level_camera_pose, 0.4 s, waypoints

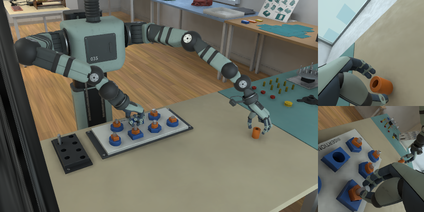R -89 619 972, 1 100 2, 90 -2 43, 6, tips 13 30 104, 20 49 105, 6 49 105, -8 33 50. L 414 656 996, 0 100 0, -81 0 59, 45, tips 13 -10 104, 20 -68 105, 5 -68 105, -8 -34 56. Base. Camera 698, 1 49 87, 100 -1 0
R478655493501600502590498543006t500500500i500500500m500500500r500500500 L604664499500600500419500559045t500500500i500500500m500500500r500500500 B500500500

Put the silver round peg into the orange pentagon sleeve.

R478659493501600502590498543000t500505498i500497499m500498499r500501499 Lr500501499
